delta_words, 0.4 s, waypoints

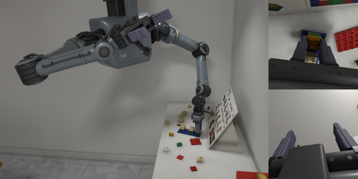R 58 40 657, 56 -23 -80, -71 36 -60, 94. L 364 808 1321, 0 100 0, -53 0 -85, 31. Base. Camera 848, -3 34 94, 100 10 0

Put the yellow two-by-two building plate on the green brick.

R right 0 L down 2 tipaway 0 open 12 B500500500
